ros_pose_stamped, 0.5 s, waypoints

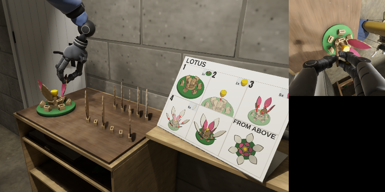R 341 -884 157, 9 44 -89, -45 82 36, 0, tips 0 -10 176, 15 11 178, -15 10 177. Base. Camera -790 -1012 511, 90 -21 -38, -22 -98 1
pose: {position: {x: 0.3413, y: -0.8835, z: 0.1574}, orientation: {x: -0.214, y: 0.949, z: 0.212, w: 0.094}}
gripper: {position: 0.0000}
thumb: {thumb_x: 0.0000, thumb_y: -0.0102, thumb_z: 0.1759}
index: {index_x: 0.0152, index_y: 0.0114, index_z: 0.1776}
middle: {middle_x: -0.0152, middle_y: 0.0098, middle_z: 0.1773}
base: {forward: 0.0000, left: 0.0000, turn_left: 0.000}

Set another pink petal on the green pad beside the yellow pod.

pose: {position: {x: 0.3395, y: -0.8803, z: 0.1466}, orientation: {x: -0.211, y: 0.949, z: 0.213, w: 0.101}}
thumb: {thumb_x: 0.0000, thumb_y: 0.0052, thumb_z: 0.1687}
index: {index_x: 0.0152, index_y: -0.0017, index_z: 0.1725}
middle: {middle_x: -0.0152, middle_y: -0.0034, middle_z: 0.1720}
base: {forward: 0.0000, left: 0.0000, turn_left: -0.001}
